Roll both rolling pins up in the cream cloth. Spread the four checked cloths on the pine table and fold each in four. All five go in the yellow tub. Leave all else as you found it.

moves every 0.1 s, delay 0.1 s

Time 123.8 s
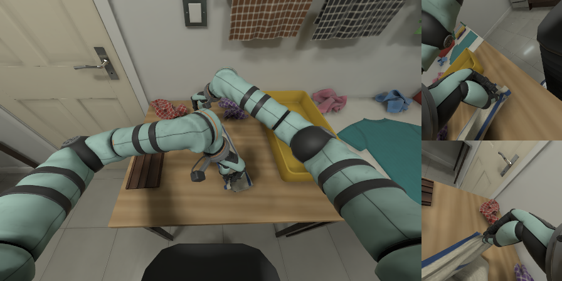C551 R487606369489599496428495569000t513533605i518542605m504542606e558573302 L512606298486599495401486497000t514464602i518452605m504453604e423578300 E500543

R522495507500500503500 L524496506499500503500
R522497507500500503500 L524497506499500503500
R521500506499500503500 L524499506499500504500e529497502
R521503506499500503500 L523503506499500504500e529499500
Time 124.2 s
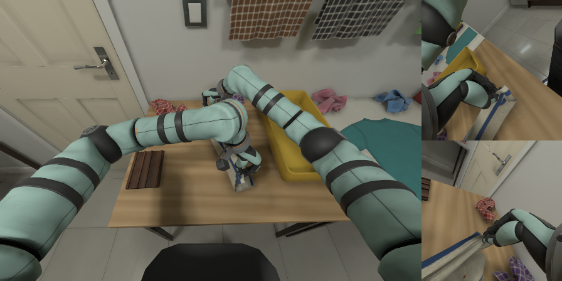C551 R497605372485599495428492569000t513533605i518541605m504542606e564574301 L522605302480598493402480498000t514464602i518452605m504453604e436573303 E500543

R520507507499500503500 L522508505498500503500
R519511507499501503500 L521511505499500503500
R518513506499501503500 L520513505499500503500
R517514505500500502500 L519514505499500503500
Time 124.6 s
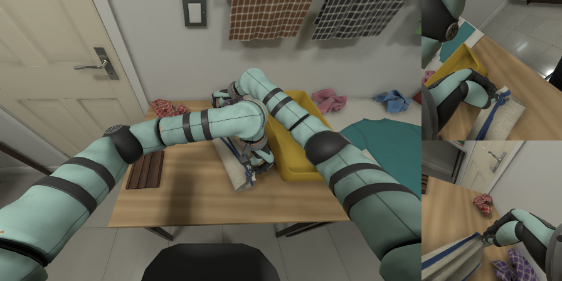C551 R505609375480598493429490569000t513533605i518541605m504542606e567576300 L532609305474596490404474498000t514464602i518452605m504453604e448572303 E500543

R515515504500500502500 L518515504499500502500
R514516504499500502500 L516516503500500502500
R513517504 L515518503500500502500
R512517504500500501500 L513518502499500501500
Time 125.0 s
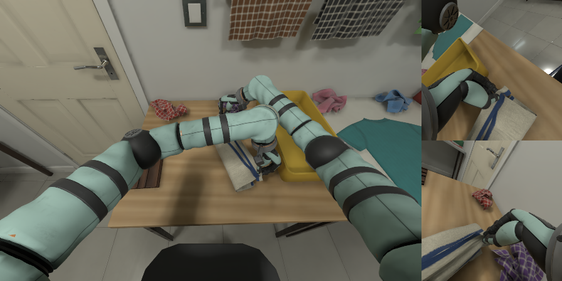C551 R512617377477597492429489569000t513533605i518541605m504542606e568579299 L539616308470595489405469498000t514464602i518452605m504453604e458573300 E500543

R508515502 L510515501499500501500
R505511501500501501500 L507511500
R502505500 L503506499
hold
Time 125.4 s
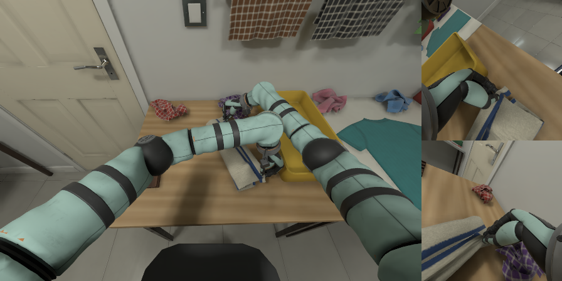C551 R516623379475597491429488570000t513533605i518541605m504542606e567580298 L543623309468594488405467499000t514464602i518452605m504453604e465575297 E500543

hold
hold
hold
R500500498500500501500 L500501498
R501503498499500503500 L500503498
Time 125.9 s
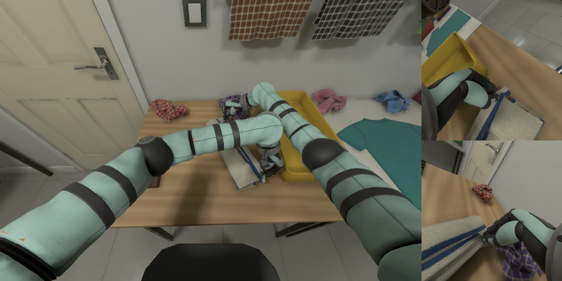C551 R516623379475597492429488570000t513533605i518541605m504542606e567580298 L543623309468594488405468499000t514464602i518452605m504453604e465576297 E500543

R501505498499500505500 L500504499
R502505498498500506500 L500506500e503500499
R503506498498500506500 L500507499e503498500
R503506497498500506500 L500506499e502498500
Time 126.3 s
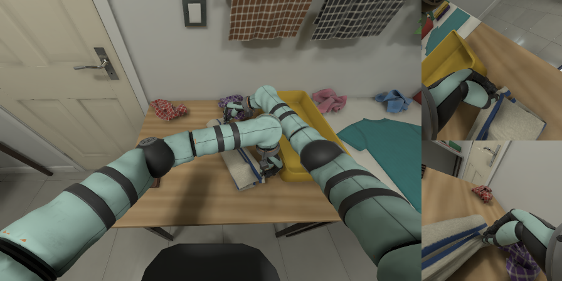C551 R517626379469594489430485570000t513533605i518541605m504542606e565581298 L543625310468594488405468499000t514464602i518452605m504453604e465576296 E500543

R503507497498500506500 L500506500e503499500
R503506497498500506500 L500506501e503499500
R502504497498500505500 L499505500e502498501
R501502497499500503500 L499503500e502497501
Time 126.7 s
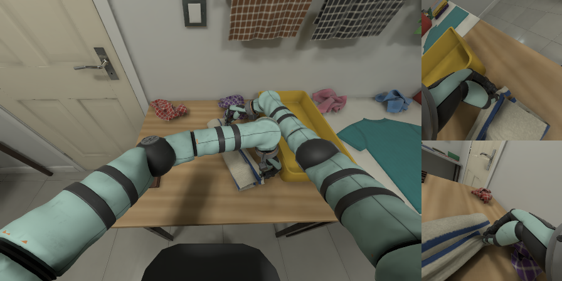C551 R518629379460590486432480570000t513533605i518541605m504542606e562581299 L544629310468594488405468499000t514464602i518452605m504453604e466575297 E500543

R500500496
hold
hold
hold
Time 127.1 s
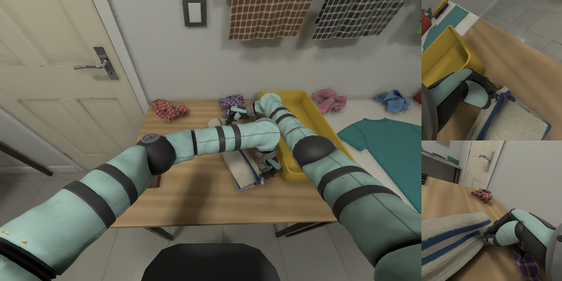C551 R519630378457589485432479570000t513533605i518541605m504542606e560579300 L544630311468594488405468499000t514464602i518452605m504453604e466574297 E500543

hold
hold
L498498499
L497498499
hold
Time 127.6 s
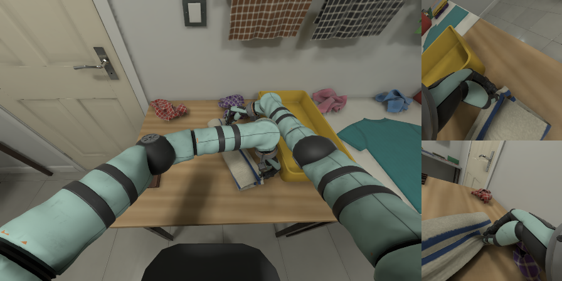C551 R519630378457589485432479570000t513533605i518541605m504542606e560579300 L544630311468594488405468499000t514464602i518452605m504453604e466574297 E500543

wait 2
Rt504532483i497481490m500489493 Lt502477488i498518492m500507497
Rt502515493i499497498m499500497 Lt500492496i499507497m499500499
Rt500495498i499511500m499512500 Lt499509501i499495500m499493501
Rt500489499i500515501m499514500 Lt499514502i500491500m499491501
Rt501486500i500516500m500514500 Lt499516502i500490500m500491501
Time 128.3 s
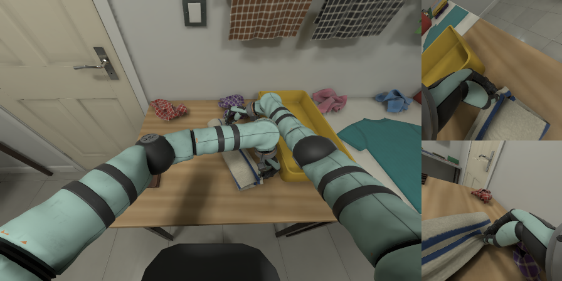C551 R519630378457589485432479570000t512534604i518544606m503545605e560579300 L544630311468594488405468499001t514465602i518452605m503451604e466574297 E500543

Rt500490501i500509500m500507500 Lt499510502i500494501m500495501
Rt500496500i500502499m500502499 Lt500503500
hold
Rt500501500i500499500m500499500 Lt500499500m500501500
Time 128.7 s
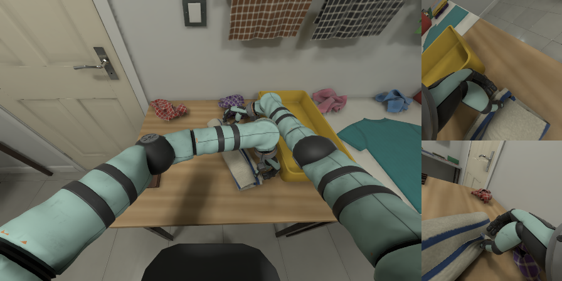C551 R519630378457589485432479570022t513522604i518557605m503557605e560579300 L544630311468594488405468499022t513478604i518443606m503443606e466574297 E500543

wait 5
R500495497 L501496499
R500491498t500499500m500501500 L503492500t500501500i500499500m500499500e506492501
R502488498 L503489501e506488502
R503486498t500498500i500502500m500502500 L503487500t500502500m500498500e505488502
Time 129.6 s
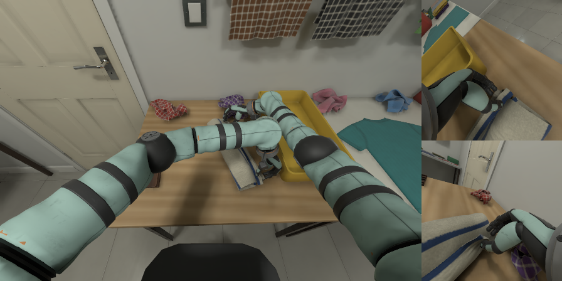C551 R519629379457589485432479570022t513522604i518557605m503557605e561579300 L544629311468594488405468499022t513478605i518443606m503443606e467573297 E500543

R503485498 L502486500i500499500
R503485497t500497500i500503500m500502500 L500486500t500502500i500498500m500498500
R504485496500500499500m500502500 L499485499
R505485496501499498500t500498500i500502500m500502500 L497484498501501498500t500502500m500498500
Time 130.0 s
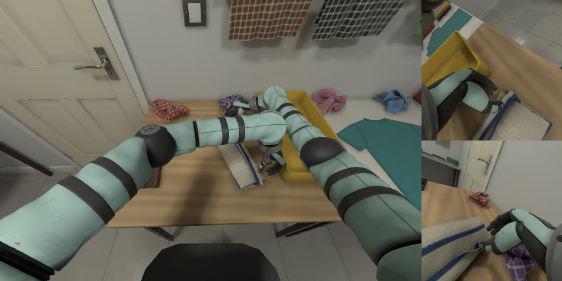C551 R521623379458589485432479571027t513520604i518559605m503559605e565580299 L546623312468594488405468499026t512480605i518441606m503441606e468568298 E500543

R505484495503498494500t500495500i500505500m500505500 L493483497502500495500t500503500i500498500m500497500
R505483493504497491500t500498500i500502500m500502500 L490482495502500492500t500502500m500498500
R505483491505496488500t500493500i500507500m500507500 L487482494503500490500t500504500i500496500m500496500
R506484490506495486500t500498500i500502500m500502500 L484482494504500489500t500502500i500498500m500499500
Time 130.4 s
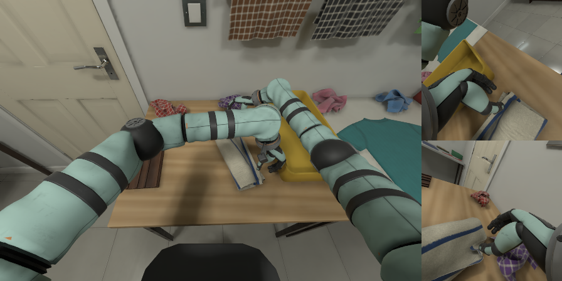C551 R524617377468594488428484567034t512516604i518563605m503563606e572580297 L543616310477597491403477498031t512483605i518439606m503439606e460566301 E500543

R506484489506493485500t500493500i500507500m500507500e515490500 L482482493503500489500t500505500i500495500m500496500
R506485488506493485500t500498500i500501500m500501500 L480483493503500489500t500501500i500499500m500499500
R507486487506493487500t500493500i500506500m500506500 L479484494503500490500t501504500i500496500m500496500
R507487487505492490500t500498500i500501500m500501500 L479485495503500493500
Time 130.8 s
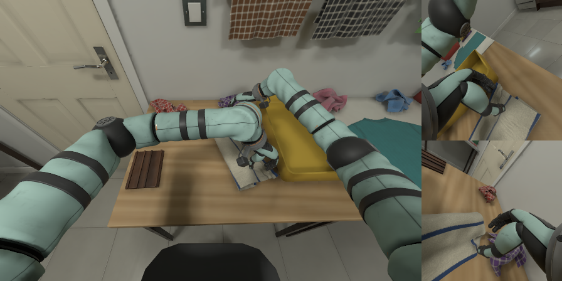C551 R528611373491600496419495559044t512511604i518568605m503568606e580577296 L536608308494600497400494497038t512486605i518435606m503436606e445568304 E500543

R506489487504491494500t500493500i500507500m500507500 L479489496502500496500
R506490487503491497500t500498500i500502500m500502500 L479491498502500498500
R507491487502491498500t500493500i500507500m500507500 L477491498501499499500t500501500
R506492486501491499500t501498500i500502500m500502500 L475491499500498500500
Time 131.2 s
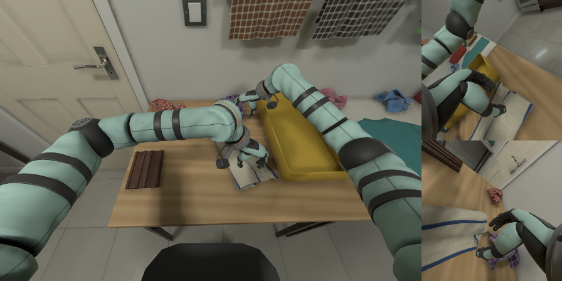C551 R532607368500600502412499547054t512506604i518573606m503573606e586576295 L527604307500600501400501497043t513488605i518433606m503433606e432568304 E500543

R506491485501490499500t501493500i500507500m500507500 L472492499500497500500
R506491484501489499500t500497500i500502500m500503500 L469492499501496500500
R506492483500488500500t500492500i500507500m501508500 L467493500500495501500
R506493482499488500500t500497500i500503500m501503500 L465493500500495501500
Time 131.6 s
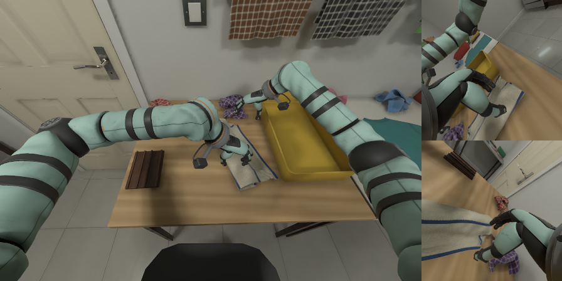C551 R535604361501600504405500533065t513501605i518578606m503578606e591575292 L514600308501600502400501491043t513489605i518433606m503433606e420566302 E500543

R506494482500487499500t500493499i500507499m500507499 L462493500500494500500
R505494481500486499500t500496500i500503500m500503500 L460494500499493500500
R505494479499486500500t500493499i500506499m500507500 L458495501499493500500
R505495479498486500500t500498500i500501500m500502500 L457495502499492500500
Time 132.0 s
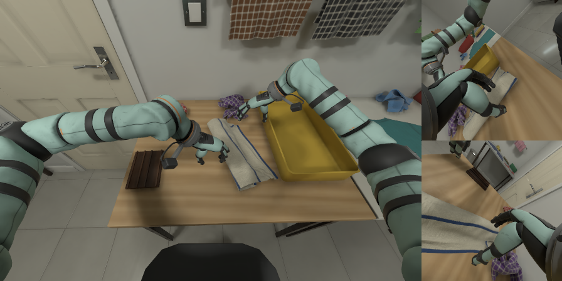C551 R538601353501600504401501513079t513493604i518586605m503585605e595575290 L497598308501600501402501481043t513489605i518433606m503433606e403563297 E500543

R506496478498485500500t500497499i500503499m500504500 L455497502499492501500
R506496478498485500500 L455497502499492501500
R504497482498487500500 L463497502499493501500
R503498487498491500500 L474499501499495501500
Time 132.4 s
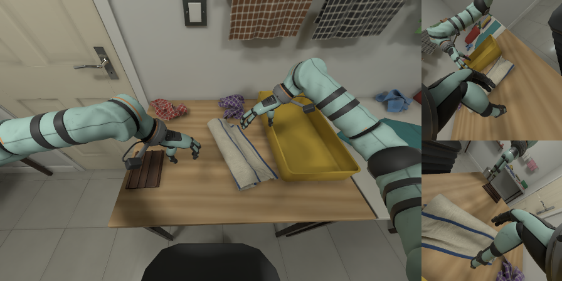C551 R540600344500600502401500490081t513490603i518589604m504589606e598574288 L477597310501600501405501469043t513489605i518433606m503433606e386559285 E500543

R502498493498495501500 L486499501
hold
R500499499500500500500
R500499499
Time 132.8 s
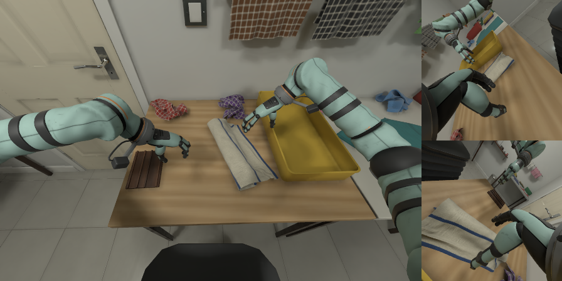C551 R541600342499600500401499483081t512489603i518589604m504589606e599574288 L472597310500600500406500466043t513489605i518433606m503433606e381557280 E500543

hold
hold
L501499498
hold
L501499499
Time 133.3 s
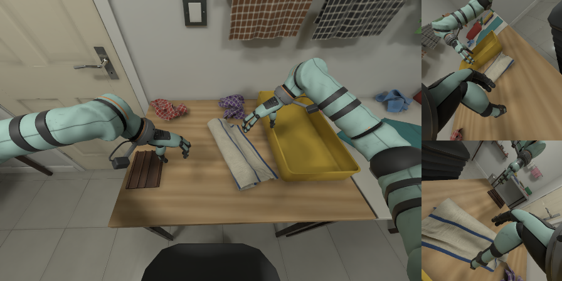C551 R541600342499600500401500484081t512489603i518589604m504589606e599574288 L472597310500600500406500466043t513489605i518433606m503433606e381557280 E500543

hold
hold
R488504501500497500500
R475511503500494500500
R466517504500492499500
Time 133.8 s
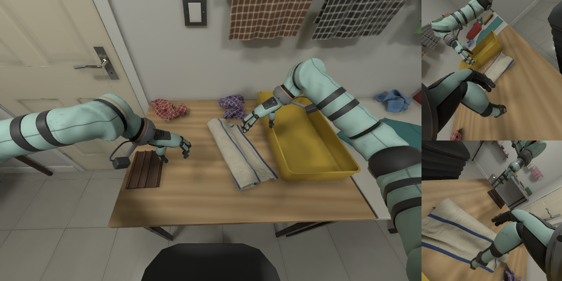C551 R538601342499600500402499482081t512489603i518589604m504589606e597574289 L472597310500600500406500466043t513489605i518433606m503433606e381557280 E500543

R462521505500491500500
R466523504501493500500
R474523503501495500500
R483524502
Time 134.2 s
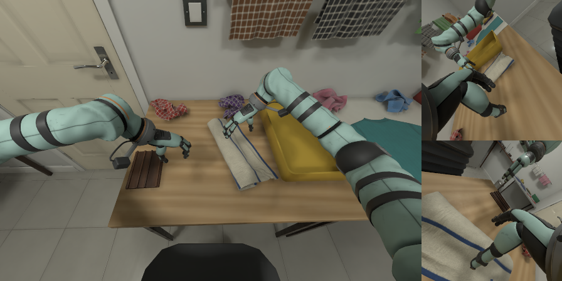C551 R523611345500600500405500470081t512489603i518589604m504589606e584578294 L473597310500600500406500466043t513489605i518433606m503433606e382557280 E500543

R489525501
R493524501
R496522500
R499519500
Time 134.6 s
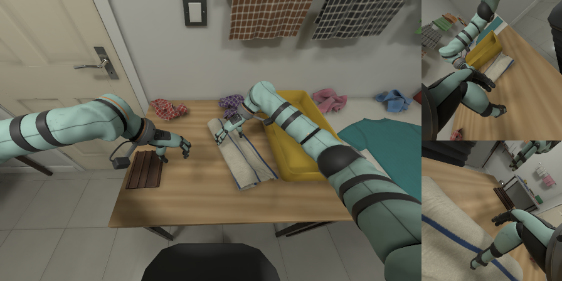C551 R517622346500600500405500468081t512489603i518589604m504589606e576584295 L472597310500600500406500466043t513489605i518433606m503433606e381557280 E500543

R500517499
R501515499
R501512499
R500508499
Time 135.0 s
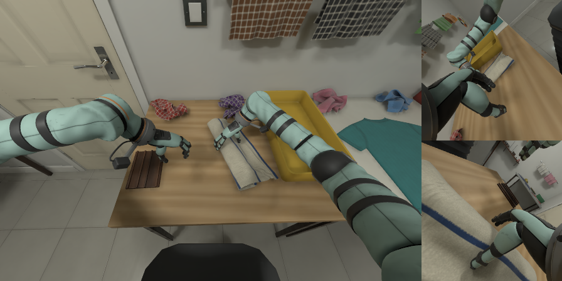C551 R517631347500600500405500468081t512489603i518589604m504589606e574587294 L472597310500600500406500466043t513489605i518433606m503433606e381557280 E500543

R500504499
R501501499
hold
hold
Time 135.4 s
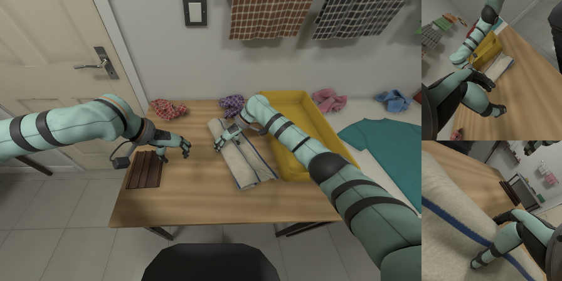C551 R517634347500600500405500468081t512489603i518589604m504589606e573588293 L473597310500600500406500466043t513489605i518433606m503433606e381557280 E500543

Rt500503501i499498501m500497500
hold
Rt500505501
Ri500498501m500501500
Rt500510502i500496501m500499500
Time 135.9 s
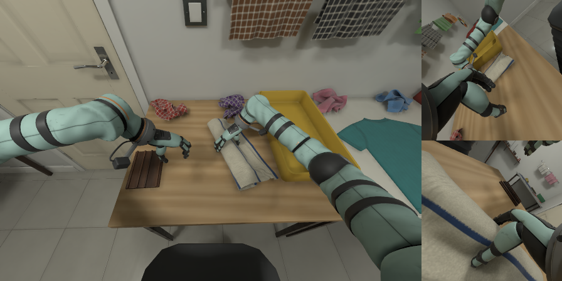C551 R517634347500600500405500468081t512492604i517587605m504587606e573588293 L472597310500600500406500466043t513489605i518433606m503433606e381557280 E500543

Rt500517502i500491502m500495500
Rt501521502i500488502m500493500
Rt501517500m500494500
Rt501513499i500492501m500495500
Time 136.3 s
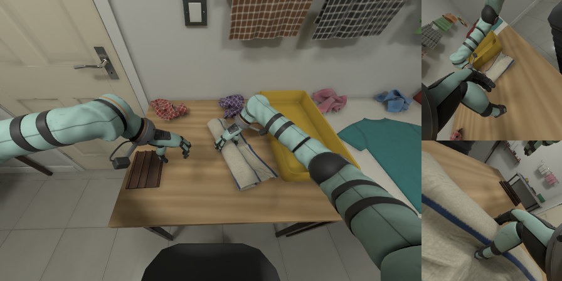C551 R517634347500600500405500468062t513506606i517579607m504583606e573588293 L472597310500600500406500466043t513489605i518433606m503433606e381557280 E500543

Ri500491500
Rt501512499i500490500m500496500
Rt501512499i500489500m500495500
Rt501513498
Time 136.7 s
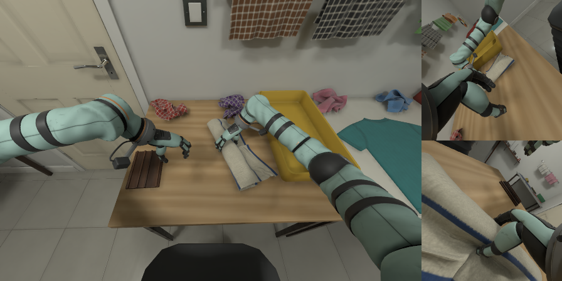C551 R517634347500600500405500468056t513509606i518578607m504579606e573588293 L472597310500600500406500466043t513489605i518433606m503433606e381557280 E500543

Ri499489500m500495500
Rt500514498i499488500m500495500
Rt500515497i499487499m500493499
Rt501516497i500486499m500493499
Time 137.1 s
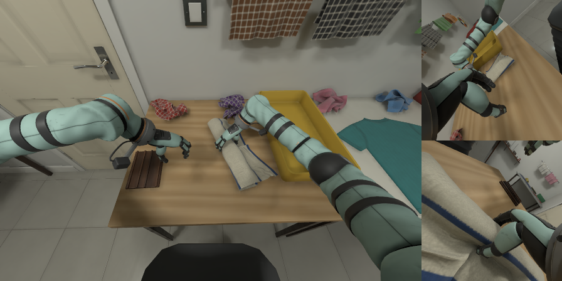C551 R517634347500600500405500468054t513510605i517576606m504577606e573588293 L472597310500600500406500466043t513489605i518433606m503433606e381557280 E500543

Rt501517497i500486499m500492499
Rt501518497i500485499m500492499
Rt501518497m500492499
Rt501519498i500485499m500492500
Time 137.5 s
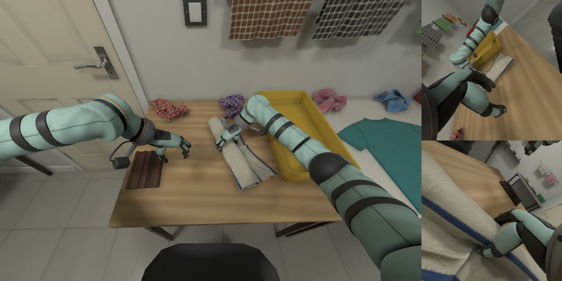C551 R517634347500600500405500468051t513511604i518574605m504575605e573588293 L472597310500600500406500466043t513489605i518433606m503433606e381557280 E500543

Rm500492500
Rt501519497i500485499m500492500
Rt501520497m500492499
hold
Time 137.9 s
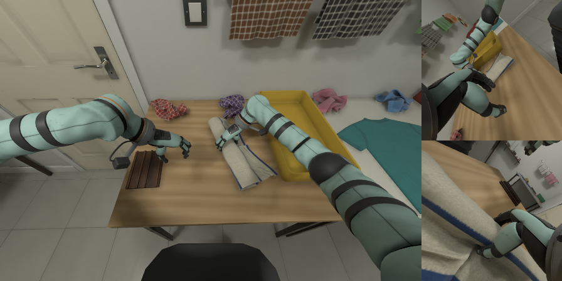C551 R517634347500600500405500468051t513510604i518573605m504574605e573588293 L472597310500600500406500466043t513489605i518433606m503433606e381557280 E500543

hold
R500497498
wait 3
R501496499
R501495499
